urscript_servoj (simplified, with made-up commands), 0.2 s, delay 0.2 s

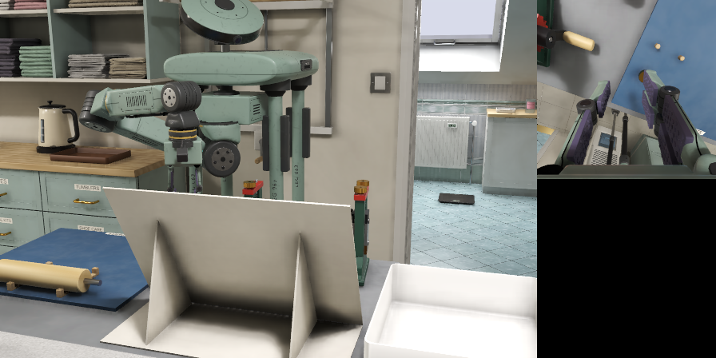R joints 51 113 -70 116 -61 97 45, 606 88 999, 0 0 -100, 43 -90 0, 40. Torso joints 618. Base. Camera 1814 730 1358, -92 -33 -22, -34 94 -1
servoj([0.8988, 1.9648, -1.2227, 2.0220, -1.0634, 1.6894, 0.7794])
rq_move(171)
set_torso([0.618])
set_base([0.000, 0.000, 0.0000])

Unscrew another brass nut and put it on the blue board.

servoj([0.6854, 2.0609, -1.1628, 1.7862, -0.9860, 1.8161, 1.5835])
set_torso([0.619])
set_base([0.000, 0.000, 0.0001])
